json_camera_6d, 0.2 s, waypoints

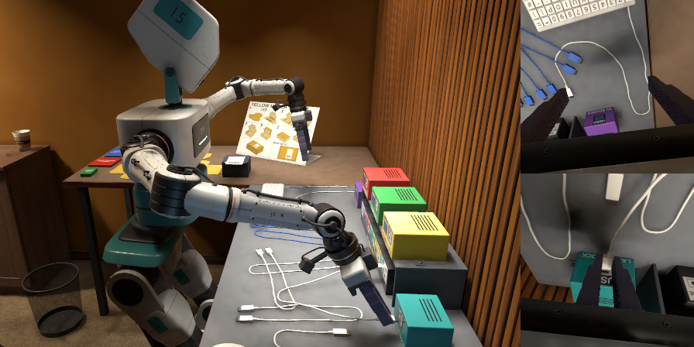R 268 304 874, 53 82 24, 9 -33 94, 16. L 181 -82 1580, 22 93 29, 19 -33 93, 128. Base. Camera 634, -2 -94 -33
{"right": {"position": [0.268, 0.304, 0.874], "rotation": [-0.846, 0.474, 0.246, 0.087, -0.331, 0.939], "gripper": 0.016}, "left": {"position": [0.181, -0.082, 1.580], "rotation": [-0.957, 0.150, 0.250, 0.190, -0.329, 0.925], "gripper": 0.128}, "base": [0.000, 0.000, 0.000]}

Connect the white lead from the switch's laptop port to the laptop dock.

{"right": {"position": [0.275, 0.304, 0.873], "rotation": [-0.843, 0.476, 0.251, 0.088, -0.340, 0.936], "gripper": 0.000}, "left": {"position": [0.181, -0.082, 1.580], "rotation": [-0.957, 0.150, 0.250, 0.190, -0.329, 0.925], "gripper": 0.128}, "base": [0.000, 0.000, 0.000]}
